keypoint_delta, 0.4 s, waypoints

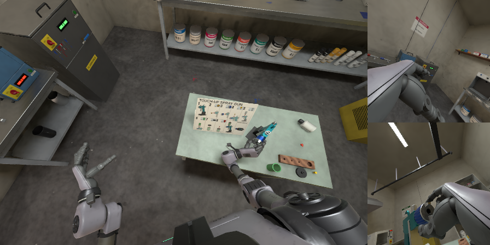R 478 765 171, 74 -2 67, 42 -76 -49, 34, tips 15 13 124, 23 80 126, 5 43 74, -11 40 66, -27 38 59. L -341 506 69, 25 36 90, 91 22 -34, 96, tips 15 12 123, 26 -105 124, 5 -106 125, -16 -106 122, -40 -102 103. Base. Head -18 69. Camera 958, 0 93 36, 100 0 0

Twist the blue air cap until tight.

R500500500505492494495509505t500507500i500490500m500500501r500500500l500500499 L500500500 B500500500 E500500
